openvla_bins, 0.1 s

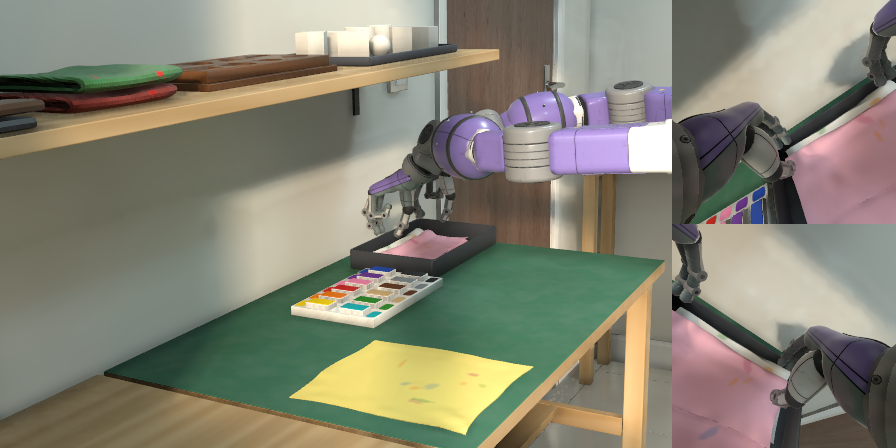R 207 -21 2138, -5 96 28, -85 -19 49, 39, tips 15 20 124, 24 74 125, 6 75 125, -10 40 66. L 106 11 1980, -5 96 28, 85 19 -49, 26, tips 15 -28 123, 23 -68 125, 6 -69 125, -10 -41 65. Base. Camera 544, -3 -97 -23

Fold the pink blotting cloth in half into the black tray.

128 126 129 128 128 128 87 128 129 128 128 127 128 128 126 128 128 128 128 127 128 129 128 128 128 66 129 123 127 128 130 127 128 129 127 128 129 127 128 128 128
